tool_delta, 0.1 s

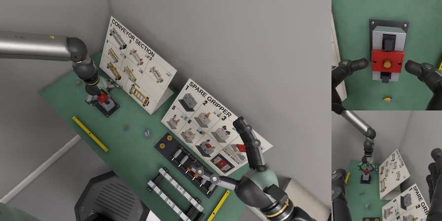R 164 392 73, -65 7 76, 71 -29 64, 126, tips 0 -75 145, 23 74 147, 0 74 147, -23 74 147. L -222 786 371, 6 100 -4, -67 1 -74, 53, tips 0 36 132, 23 -97 134, 0 -34 133, -23 -95 135. Base. Camera 888, 10 92 37, 99 -11 0

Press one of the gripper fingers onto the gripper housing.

R500500500500500500500 L517496486500502501498t500499499i500495496m500500499r500494496 B500500500
